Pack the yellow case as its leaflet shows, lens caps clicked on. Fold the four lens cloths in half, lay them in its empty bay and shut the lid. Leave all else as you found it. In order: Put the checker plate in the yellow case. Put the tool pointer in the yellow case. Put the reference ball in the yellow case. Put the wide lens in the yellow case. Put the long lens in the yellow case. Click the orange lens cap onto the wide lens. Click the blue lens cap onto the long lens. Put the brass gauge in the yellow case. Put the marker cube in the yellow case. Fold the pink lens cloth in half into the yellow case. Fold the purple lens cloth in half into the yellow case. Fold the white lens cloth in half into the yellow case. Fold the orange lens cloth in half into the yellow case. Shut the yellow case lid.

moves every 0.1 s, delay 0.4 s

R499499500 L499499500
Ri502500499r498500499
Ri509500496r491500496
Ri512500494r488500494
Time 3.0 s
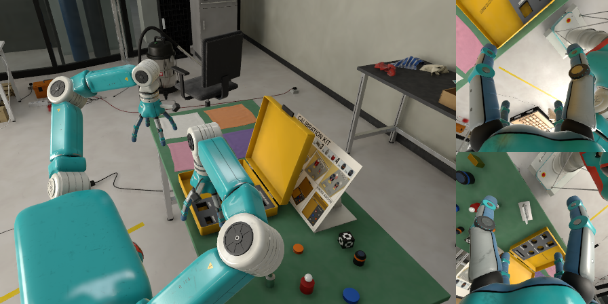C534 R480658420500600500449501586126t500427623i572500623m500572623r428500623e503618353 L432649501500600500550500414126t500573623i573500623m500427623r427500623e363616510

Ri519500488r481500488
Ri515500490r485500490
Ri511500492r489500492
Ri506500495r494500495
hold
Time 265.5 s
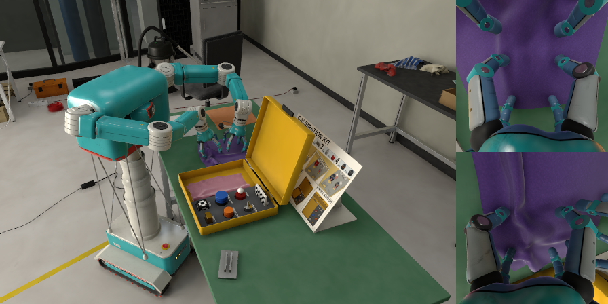C534 R473732602529596506581479445093t500447623i553500623m500553624r447500623e427671534 L500732609478597494416484551093t500553623i553500623m500447623r447500623e492666680

hold
L499503500500501501500m500498500
R500502500
hold
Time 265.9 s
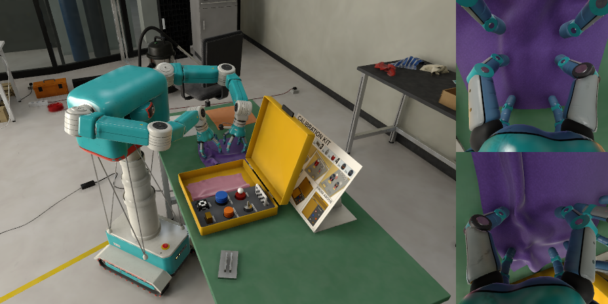C534 R473732602529596506581479445093t500447623i553500623m500553624r447500623e427671534 L500733608479598494415485551093t500553623i553500623m500448623r447500623e492666679

hold
R500503500t500503500i496500500m500497500r503500500 Lt500497500i497500500m500504500r504500500
R499503500t500507500i490500500m500491500r510500500 L500502500t500493500i491500500m500510500r510500500
Rt500514500i481500499m500482499r519500499 Lt500488500i484500500m500517500r517500500
R498503499t500520498i474500496m500474496r528500496 L500503501t500483498i476500497m500526497r526500497
Rt500521497i478500495m500477495r525500495 L500502501t500488499i483500498m500520498r520500498
Rt500495501i512500501m500511501r489500501 L500502500t500507500i510500500m500490500r494500500
R499500500t500489502i518500503m500518503r483500503 L501500500t500510501i515500501m500485502r487500502
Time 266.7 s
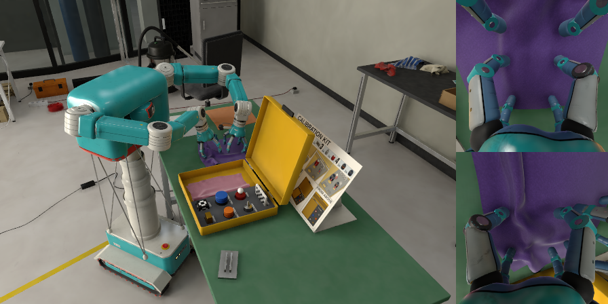C534 R473732602529596506581479445089t500448623i550500623m500550624r448500623e427671534 L500733608479598495415485551089t500551623i550500623m500449623r448500623e492667679

R497499501 Li513500501m500484502r485500502
R496501501t500492501i505500500m500505500r494500501 Lt500500501i503500500
Rt500492501r495500501 L502502502t500499500m500490501r490500501
R497502500t500494501i498500500m500497500r496500501 L502503502t500498500i497500500m500501501r501500501
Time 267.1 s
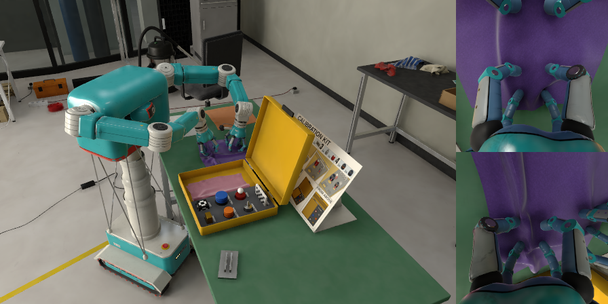C534 R472733602529596506581479445050t500465622i529500621m500529621r471500620e427672534 L501734608478597495416484551056t500538622i533500622m500469621r467500621e492667679

R497503500m500498500 L503504502t500498500i498500500m500495501r495500501
R497504500t500500501i498500500r502500500 Lt500498500i498500500m500501501r501500501
R497504500t500505499i492500499m500493499r508500499 L503504502t500493499i492500499m500508499r508500499
R496504499t500510498i485500497m500485497r516500497 Lt500489498i484500497m500515497r515500497
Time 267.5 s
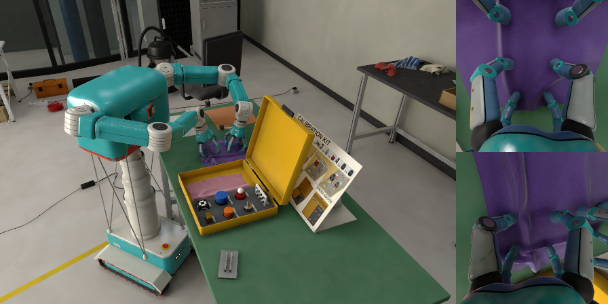C534 R472733602529595506581478445071t500460623i544500623m500544623r459500623e427672533 L501733607478597494416484552071t500545623i545500623m500461622r461500623e492667679

R497504499t500514497i479500496m500479495r521500495 L502503502t500483496i476500494m500523493r523500493
Rt500513497i483500496m500482495r518500495 L501502501t500490498i486500497m500514497r515500497
R499502498t500494502i507500502m500507502r490500502 L501501501t500505502i508500503m500488504r488500504
Rt500490503i511500503m500511503r486500504 Lt500507503i512500504m500484505r484500505
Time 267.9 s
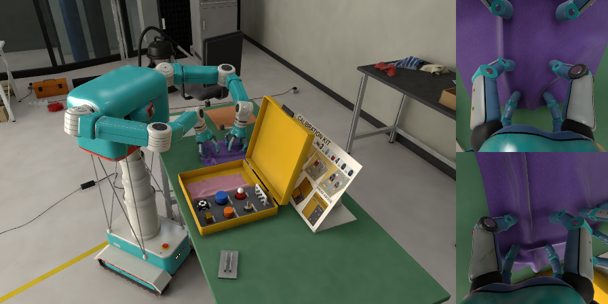C534 R471733602529595506581479445068t500461623i543500623m500543623r460500623e427672533 L501734608478597494416484552067t500543623i543500623m500462623r462500623e492667679

R498500500500500500500t500488504m500511504 L500500501
R497502500i502500501m500502501r494500502 L501502501t500499501i502500501m500489503r489500503
R496504501t500491503r495500502 L502503502m500489503r489500503
Rt500498502i497500500m500497500r500500501 L503504502t500498500i497500500m500498502r498500502
